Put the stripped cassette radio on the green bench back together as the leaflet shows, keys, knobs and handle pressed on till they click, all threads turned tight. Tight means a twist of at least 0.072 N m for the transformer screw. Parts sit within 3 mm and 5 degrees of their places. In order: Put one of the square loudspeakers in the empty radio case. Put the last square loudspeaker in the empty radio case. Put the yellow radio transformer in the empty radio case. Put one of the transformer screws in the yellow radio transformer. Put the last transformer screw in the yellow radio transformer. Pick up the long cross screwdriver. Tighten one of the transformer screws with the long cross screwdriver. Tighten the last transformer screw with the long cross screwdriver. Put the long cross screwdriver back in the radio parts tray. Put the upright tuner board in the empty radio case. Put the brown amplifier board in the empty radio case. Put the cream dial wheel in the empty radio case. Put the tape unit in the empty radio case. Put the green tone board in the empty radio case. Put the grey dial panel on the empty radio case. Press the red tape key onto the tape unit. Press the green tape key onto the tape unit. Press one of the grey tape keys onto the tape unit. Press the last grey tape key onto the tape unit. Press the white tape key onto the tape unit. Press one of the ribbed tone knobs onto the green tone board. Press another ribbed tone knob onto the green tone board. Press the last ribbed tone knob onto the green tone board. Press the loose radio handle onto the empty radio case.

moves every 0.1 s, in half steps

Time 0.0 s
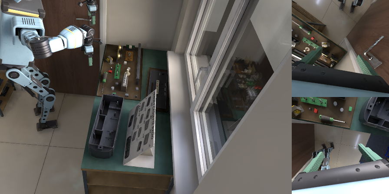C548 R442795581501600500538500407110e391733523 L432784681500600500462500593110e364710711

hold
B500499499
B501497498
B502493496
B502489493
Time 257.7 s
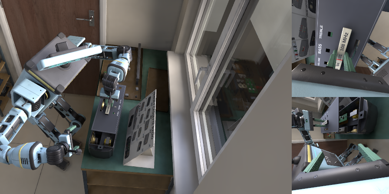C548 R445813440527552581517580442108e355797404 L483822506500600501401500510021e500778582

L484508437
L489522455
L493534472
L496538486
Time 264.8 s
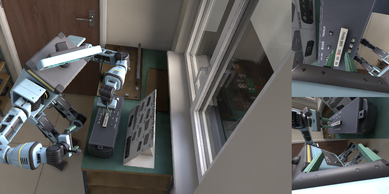C548 R444813440527552581517580442108e353796404 L479831496499600499401499511028e495782571

B469477500
B468477500
B475482500
B487490500
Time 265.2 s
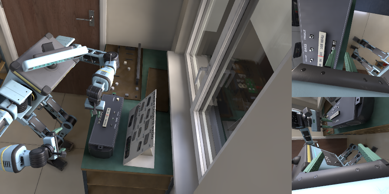C548 R427813435527552581517580443108e337796399 L462830491500600499401500511028e480782567

hold
hold
hold
hold
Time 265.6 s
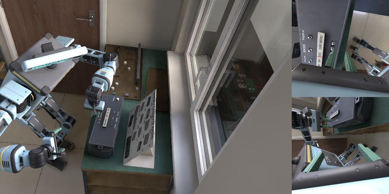C548 R427813435527552581517580443108e337796399 L463831491500600499401500511028e479782566

hold
hold
hold
L502502518
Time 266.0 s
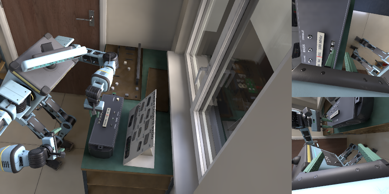C548 R427813435527552581517580443108e336796399 L462830491500600499401500511028e479782566

L502502540500502500503
L507504568
L509506592500504500500
L510506608
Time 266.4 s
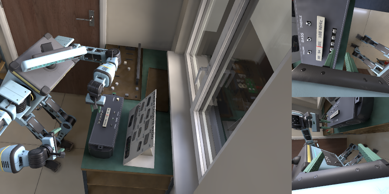C548 R427813435527552581517580443108e336796399 L464831505500600499401500513031e484783579

L511506617501504501505
L510508621501506501500
L510508621501506501500e499508625
L511506620501506501500e489508624
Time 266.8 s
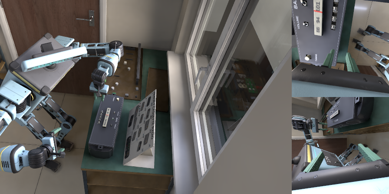C548 R427813435527552581517580443108e336796399 L466833530500600499401500517036e486785605

L511506620501504501504e477512625
L513508621501504501500e466514625
L513508621503506500503e456518627
L511506620e442516625
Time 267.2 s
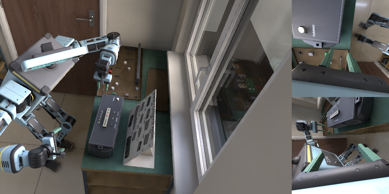C548 R427813435527552581517580443108e336796399 L468834556500600499402500521043e478788633

L511508620501504501500e429518624
L511508620501506501500e416518615
L511508620500506500505
L511506620500504500500
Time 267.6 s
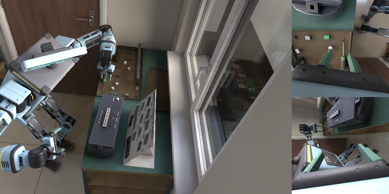C548 R427813435527552581517580443108e336796399 L470836579500600499403500524048e460792659

L511506620503504500500
L511508620503506500500
L511510617500506500504
L510512608
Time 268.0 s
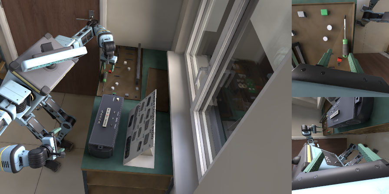C548 R427813435527552581517580443108e336796399 L473838608500600499404500528052e435796675

L508516596501504499500e418512529
L507528576e436512518
L506540559e452510511
L505556542501502501500
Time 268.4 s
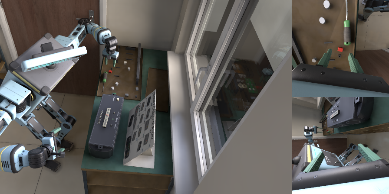C548 R427813435527552581517580443108e336796399 L474844626500600499404500530052e419798679

L503564527
L501556514501500499500
L500540506
L499520501
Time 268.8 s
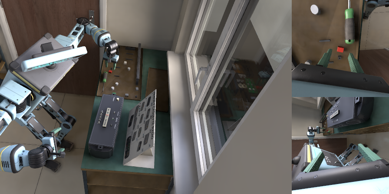C548 R427813435527552581517580443108e336796399 L475856630500600500405500530052e416798680

L500508500
hold
hold
hold
L500506503500500500494
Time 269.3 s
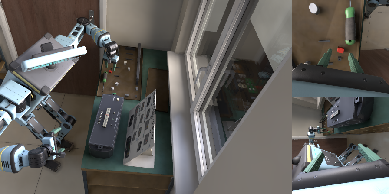C548 R427813435527552581517580443108e336796399 L475857630500600500405500530052e417798680

L499516504500500500485
L499528504500498500500
L500538506
L500538503
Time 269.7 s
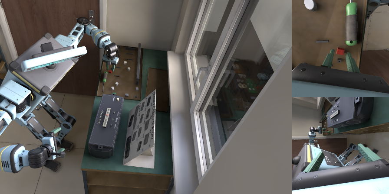C548 R427813435527552581517580443108e336796399 L475862631500600500404500530037e416798680

L500532500
L500518500
hold
L500500500
